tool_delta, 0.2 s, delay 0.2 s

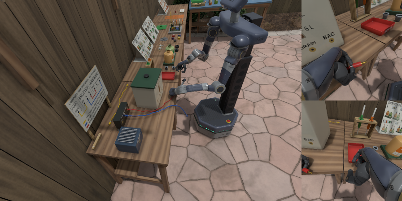R 168 959 1310, -24 90 -37, -84 0 55, 15, tips 17 26 107, 17 68 108, 6 44 74, -10 40 66, -22 39 60. L 97 1062 1119, 22 90 39, 86 0 -51, 0, tips 17 -33 108, 19 -52 109, 6 -44 64, -10 -41 57, -21 -40 52. Base. Camera 1868, -10 71 70, 99 14 0

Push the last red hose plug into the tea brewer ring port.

R499500499500500500501t500500500i500500501m500500500r500500500l500500500 L504499469507501484500t502485490i504517488m500498497r500498497l500499499 B500500500
